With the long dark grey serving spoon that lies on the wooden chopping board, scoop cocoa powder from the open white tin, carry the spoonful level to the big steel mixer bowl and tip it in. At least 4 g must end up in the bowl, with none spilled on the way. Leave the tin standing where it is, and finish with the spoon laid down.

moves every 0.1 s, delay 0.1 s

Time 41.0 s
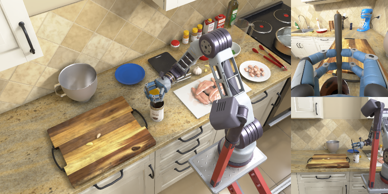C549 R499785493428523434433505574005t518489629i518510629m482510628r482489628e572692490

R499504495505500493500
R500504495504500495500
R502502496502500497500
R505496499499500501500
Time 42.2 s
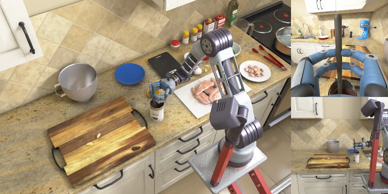C549 R505781491426505433433501574005t518489629i518510629m482510628r482489628e573694493

R500504499500499500500
R498503497502499497500
R496502496503500494500
R495502495505500492500
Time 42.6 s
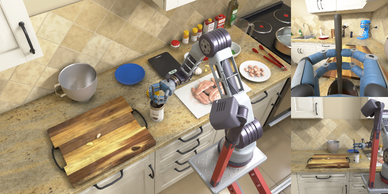C549 R505783490426507433433502574005t518489629i518510629m482510628r482489628e572695494

R494503495506500490500
R494503496506500490500
R494504498506500490500
R494505500506500491500
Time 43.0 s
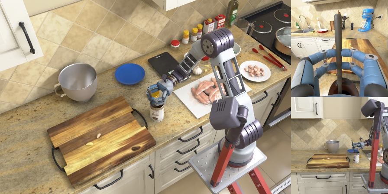C549 R502785488428523434433505574005t518489629i518510629m482510628r482489628e573690488

R495504501505501493500
R495503503503501495500
R497503503502500496500
R499503504502500497500
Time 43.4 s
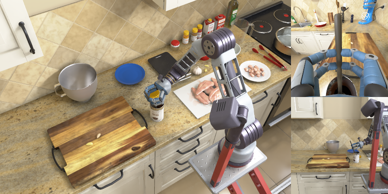C549 R500787489431533436434507575005t518489629i518510629m482510628r482489628e573688484

R501501504502500498500
R501500503501500498500
hold
hold
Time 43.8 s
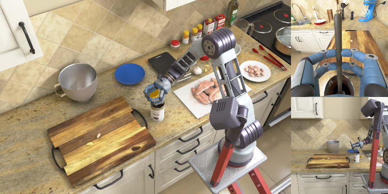C549 R500787490432537437434508575005t518489629i518510629m482510628r482489628e573688484

hold
hold
hold
R499499500501500499500
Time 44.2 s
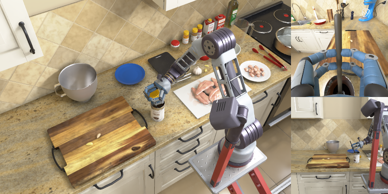C549 R500787490432537436434508575005t518489629i518510629m482510628r482489628e573687484

R497498499502500498500
R495495497502500497500
R494493497503500495500
R492492496504500494500
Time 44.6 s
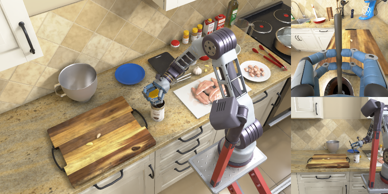C549 R499786489433541437434508575005t518489629i518510629m482510628r482489628e573686482

R490491494504500493500
R489491493505500492500
R487491492506500491500
R486494491507500489500
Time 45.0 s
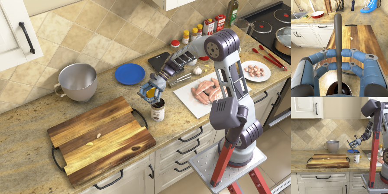C549 R494783487439552440435510575005t518489629i518510629m482510629r482489628e574682475

R484497490508501487500
R484500490508501487500
R484503491508500487500
R485506492509500486500
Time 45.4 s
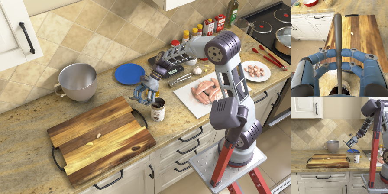C549 R488783483450569448438513577005t518489629i518510629m482510629r482489628e572679466

R486507492509500486500
R488509492509500486500
R488513493509500485500
R489515493509500485500
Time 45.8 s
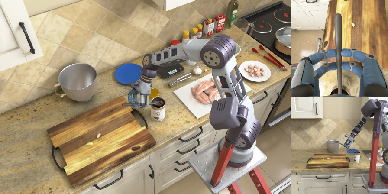C549 R482788479469586459441516579005t518489629i518510629m482510629r482489628e565680461

R490516494510501485500
R492518495510500485500
R493519496509500486500
R494519497509500486500
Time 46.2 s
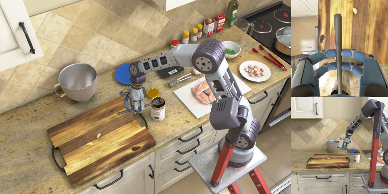C549 R479796478489595472445518581005t518489629i518510629m482510629r482489628e556684459

R495516496509500487500
R495513497507500488500
R496510497506500490500
R497506498505500492500
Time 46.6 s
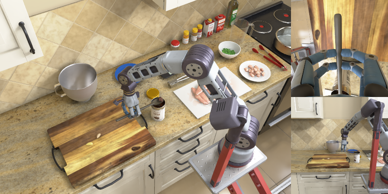C549 R478802477505598482448518583005t518489629i518510629m482510629r482489628e549688457

R497501497503500495500
hold
R500499499501500499500
R500499500
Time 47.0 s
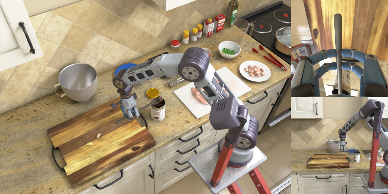C549 R477803476511598486449518584005t518489629i518510629m482510629r482489628e545691456

hold
hold
hold
hold
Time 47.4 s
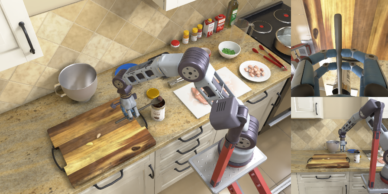C549 R477802476512598486449518584005t518489629i518510629m482510629r482489628e545691456

R499495497500498500500
R497490495500494500500
R495485492500491500500
R493484491500488500500
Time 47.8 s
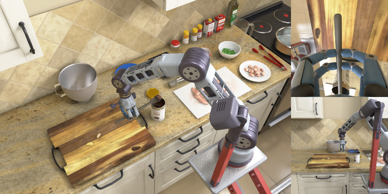C549 R476800475512598487444518581005t518489629i518510629m482510629r482489628e545690455

R491483489500485500500
R490483489500483500500
R490484490500482500500m500473479r500527480
R490486492500482500500
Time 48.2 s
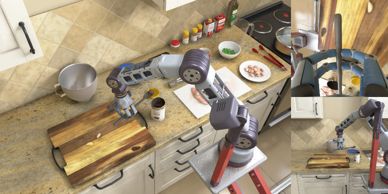C549 R472792470514598490427517566005t518489629i518510629m482510629r482489628e545690452

R491489494500481499500
R492491496500481499500
R491492497500482500500
R492492499500482500500
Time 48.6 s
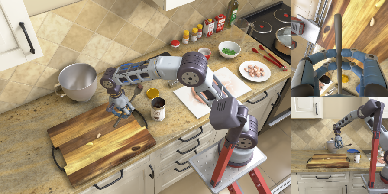C549 R468787468517598494411518542005t518489629i518510629m482510628r482489628e543691449

R492494502500482500500
R492495504500482500500
R492496506501482500500
R491496508501482500500
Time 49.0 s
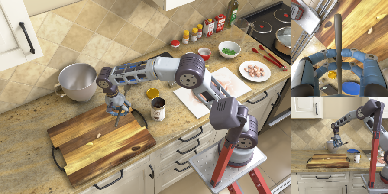C549 R465785469518598499403518517005t518489629i518510629m482510628r482489628e541692448

R490496510500482500500
R489497513500482500500
R488499515500482500500
R488500517500482500500
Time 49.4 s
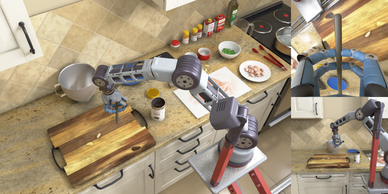C549 R460783474518598503402518490005t518489629i518510629m482510628r482489628e538695449

R486499520500482500500
R484500522500481500500
R483501524500481500500
R482501526500482500500
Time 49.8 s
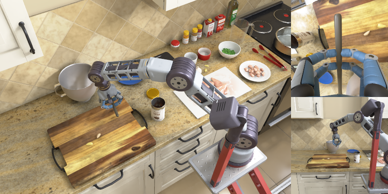C549 R454783483517598507409518462005t518489629i518510629m482510628r482489628e533701453

R480502528500482500500
R479503529500482500500
R479503528500484500500
R480503526500486499500
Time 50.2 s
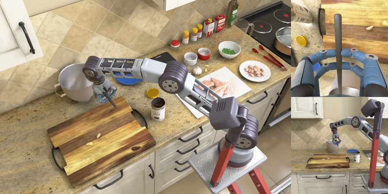C549 R444784497514598511424518437005t518489629i518510629m482510628r482489628e524714460

R484502521500489499500
R488502514500492500500
R494500507
R498501503
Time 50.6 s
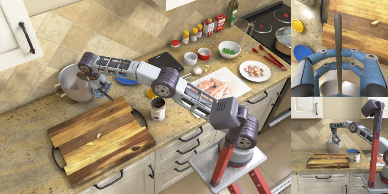C549 R438785504514598512433518428005t518489629i518510629m482510628r482489628e519724464

hold
hold
R500498500496499503500
R500496500490499506500
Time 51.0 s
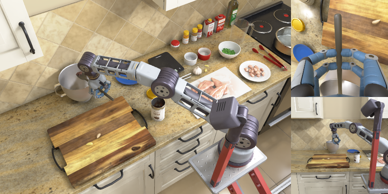C549 R438785504513598511433517428005t518489629i518510629m482510628r482489628e519725464

R500495501487500507500
R499496500485500508500
R500495500484500509500
R501494501483501509500
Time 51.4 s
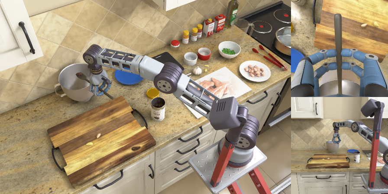C549 R438783503502600491432495426005t518489629i518510629m482510628r482489628e522723469

R500494501483501508500
R499494501483501508500
R499494501484502509500
R500495501484502509500
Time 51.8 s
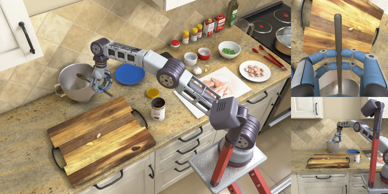C549 R437781503490594467433469432005t518489629i518510629m482510628r482489628e526723477

R500495501484502509500
R499495501483503509500
R499494501483503509500
R499496502484503508500
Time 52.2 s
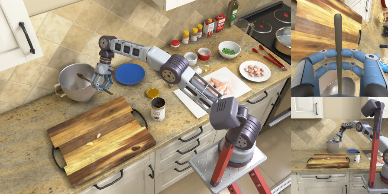C549 R437778502476581446437445446005t518489629i518510629m482510628r482489628e530723483

R499496502484503508500
R499495502484504508500
R499495502484504508500
R499495501484504508500
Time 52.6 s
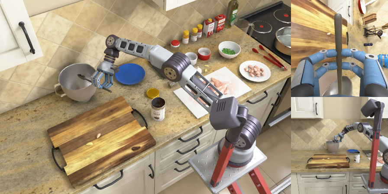C549 R436775503464562430442427465005t518489629i518510629m482510628r482489628e532725489

R499495501484505509500
R499495502484505508500
R499496502486505507500
R499498502489504506500
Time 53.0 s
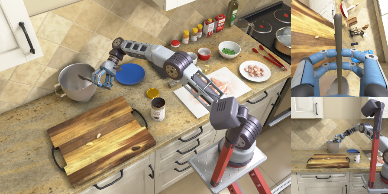C549 R435772503453539421449415487005t518489629i518510629m482509628r482489628e535726493

R500497501494502504500
R499500501498501501500
hold
hold
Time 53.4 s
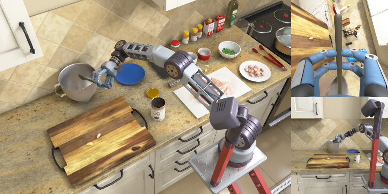C549 R434771504448531420453412496005t518489629i518510629m482509628r482489628e536727494

R501499497504499499500
R501497494509498497500
R501495490513499494500
R501496488516500493500
